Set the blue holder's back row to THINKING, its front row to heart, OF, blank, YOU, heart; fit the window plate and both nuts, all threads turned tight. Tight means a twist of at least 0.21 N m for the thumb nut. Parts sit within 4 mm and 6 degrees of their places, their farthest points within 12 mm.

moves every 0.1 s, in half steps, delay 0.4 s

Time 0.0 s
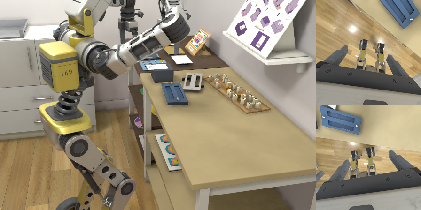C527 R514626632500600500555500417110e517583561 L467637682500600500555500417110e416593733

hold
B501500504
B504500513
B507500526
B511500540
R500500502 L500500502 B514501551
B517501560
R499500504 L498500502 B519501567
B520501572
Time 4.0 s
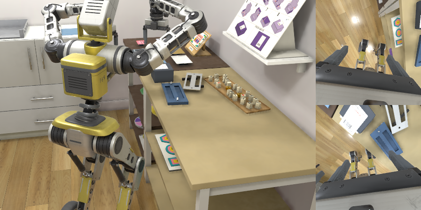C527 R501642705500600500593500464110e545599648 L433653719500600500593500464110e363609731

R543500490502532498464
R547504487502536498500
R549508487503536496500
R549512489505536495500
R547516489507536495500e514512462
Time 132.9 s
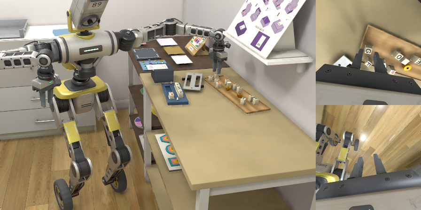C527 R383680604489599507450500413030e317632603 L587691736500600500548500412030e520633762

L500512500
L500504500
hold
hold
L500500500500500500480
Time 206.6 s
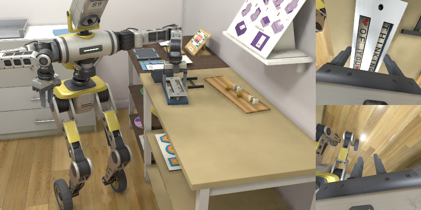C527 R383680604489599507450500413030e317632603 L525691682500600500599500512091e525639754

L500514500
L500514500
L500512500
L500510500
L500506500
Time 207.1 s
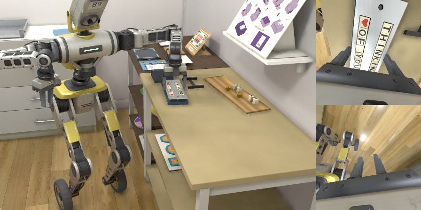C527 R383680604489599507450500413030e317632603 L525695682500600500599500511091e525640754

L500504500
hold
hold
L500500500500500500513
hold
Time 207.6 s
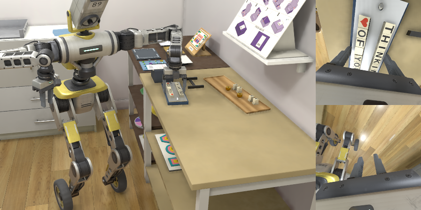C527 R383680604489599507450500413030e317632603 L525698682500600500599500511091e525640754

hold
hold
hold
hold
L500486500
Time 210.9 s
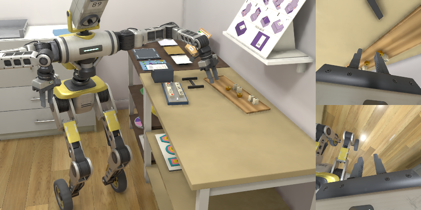C527 R383680604489599507450500413030e317632603 L580687693537592485562488578036e521639762

L522504504496492501500
L512502502498496500500
L506502501
hold
hold
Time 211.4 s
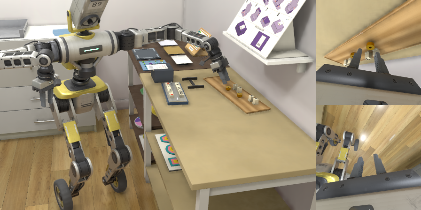C527 R383680604489599507450500413030e317632603 L596690696543589482546496589036e523639758

hold
L500508500502500509500
L502518500507498518500
L502524500511500527500
L500524500514500531500
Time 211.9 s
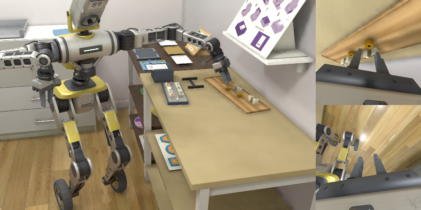C527 R383680604489599507450500413030e317632603 L598690696543588482544497590036e523639757

L500522500514500531500
L500518500514500531500e527500436
L500512500513500529500e523498435
L500508498511500525500e519498436
L500510500509500518500
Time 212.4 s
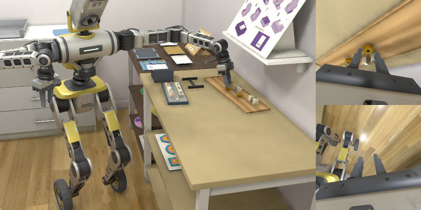C527 R383680604489599507450500413030e317632603 L598695696523597490544498590036e528640749

L500510500504500511500
L500508502
hold
hold
L500500500500500500480
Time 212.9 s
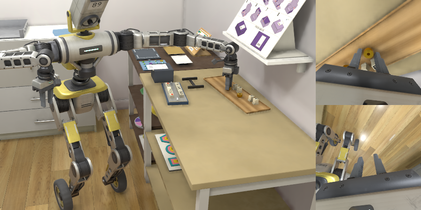C527 R383680604489599507450500413030e317632603 L598698696501600499545500589036e534640732

hold
hold
hold
hold
hold
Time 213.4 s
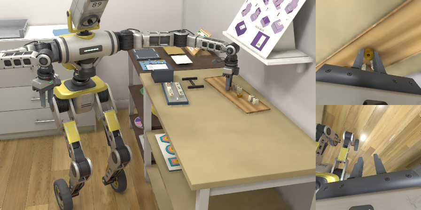C527 R383680604489599507450500413030e317632603 L598699696500600499545501589025e534641730

L500494500499500496500
L500488500498500491500
L500488500493500484500
L502490500490500478500
L502488500487498471500
L500482500486500469500
L498478500486500469500
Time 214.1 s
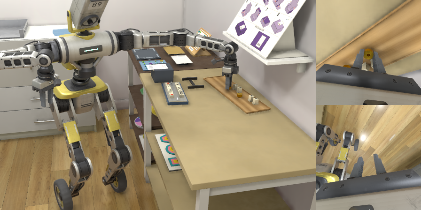C527 R383680604489599507450500413030e317632603 L598698696504600498545500589025e534640733

L496474501486500469500
L481472502487494475500
L458472506487488485500
L431476511488480500500
L411480515491474513500
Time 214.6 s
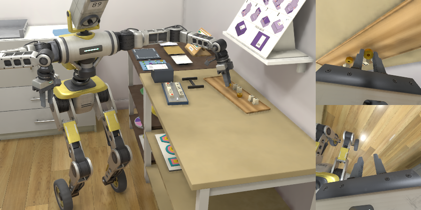C527 R383680604489599507450500413030e317632603 L598692696535593486544497590025e526640753

L407486514496472522500
L407490514497472526500
L412492513499474526500
L416494514503474527500
L418496512505474527500e496504507
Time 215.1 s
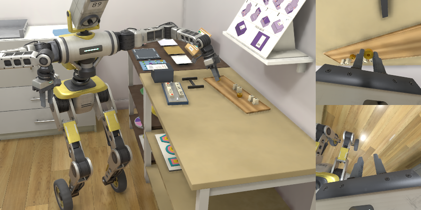C527 R383680604489599507450500413030e317632603 L581687699539591484528505596025e518640765

L418498512505474527500e495506507
L416500514505474525500e492504509
L414500513505472525500e490502510
L407502514505470524500e485502515
L405506516506470520500e483500515
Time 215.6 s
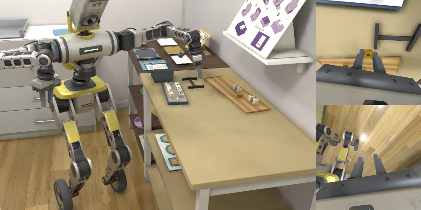C527 R383680604489599507450500413030e317632603 L558685702520598492501508600025e514640770

L414508513505472513500e480500518
L424510511502476509500e478500516
L443512509501482504500e478502518
L460512506500488502500
L477510504500492502500
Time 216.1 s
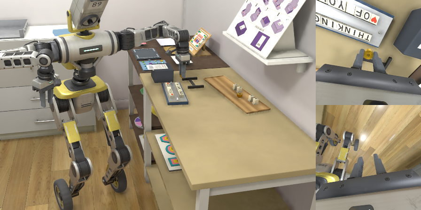C527 R383680604489599507450500413030e317632603 L534686706502600499473502596025e510640773

L487508502
L496506501500498500500
hold
hold
L500498500
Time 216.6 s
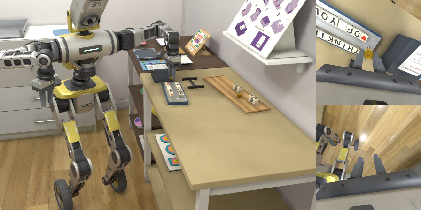C527 R383680604489599507450500413030e317632603 L522688708500600500460500592025e504640777

L500500500
L500508500
L500516500
L500518500
L500516500
L500514500
L500514500
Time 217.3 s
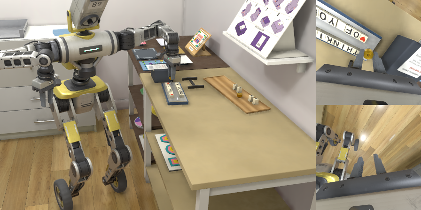C527 R383680604489599507450500413030e317632603 L522690708500600500460500592025e504640778

hold
hold
hold
hold
L500500500500544500500
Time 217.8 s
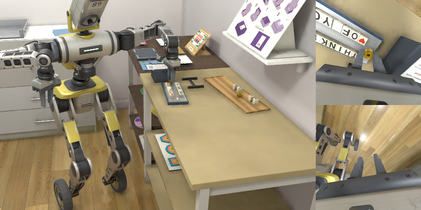C527 R383680604489599507450500413030e317632603 L522694708500600500460500592025e504640778

L500500500500588500500e504502499
L500500498500602500500
L500500498500604500500e502502498
L500500500500604500500
L502500500500604500500e502502500
L500500500500604500500
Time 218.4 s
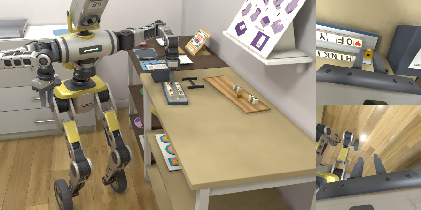C527 R383680604489599507450500413030e317632603 L522694708500600500501500600025e504639778

L500500500500604500500e502500500
L500500498500606500500
L502500498500606500500e502502500
L502500498498604500500
L502500500498604500500e500502502
